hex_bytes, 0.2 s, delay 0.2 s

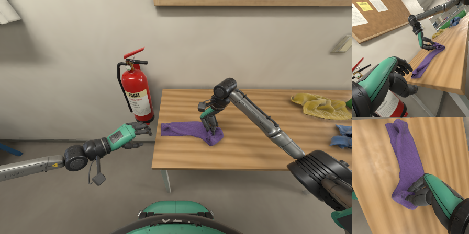R 166 453 305, 33 83 -45, -49 56 67, 0, tips 15 40 125, 21 54 127, 4 52 127, -13 47 122, -28 48 110. L -130 431 255, 47 79 38, -61 61 -51, 44, tips 15 -18 124, 21 -77 125, 4 -76 125, -12 -77 121, -27 -78 109. Base. Head 0 43. Camera 1316, 0 75 66, 100 0 0

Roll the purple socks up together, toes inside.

7FD81080A81F7FA803FF180080080080080080080080080080080080080080080080080080080080080089F800800800800800800800800800800800800800800800800800800800800
